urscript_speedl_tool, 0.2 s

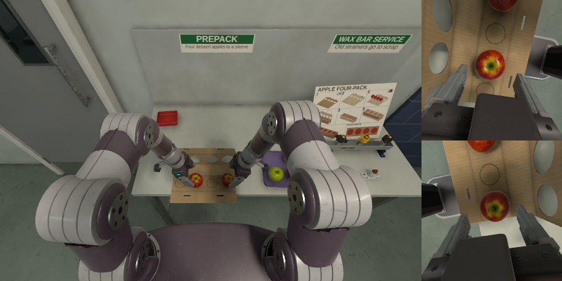R 93 767 380, -33 94 -1, 1 1 100, 82. L -87 766 382, 35 94 1, 0 1 -100, 82. Base. Head 0 53. Camera 863, 0 80 60, 100 0 0

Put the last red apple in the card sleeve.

speedl(in_tool([0.104, -0.058, -0.103, 0.00, 0.00, 0.00]), a=5) # right
rq_move(33) # right
speedl(in_tool([0.099, 0.049, -0.121, 0.00, 0.00, 0.00]), a=5) # left
rq_move(33) # left
set_base([0.000, 0.000, 0.00])
set_head([0.00, 0.00])
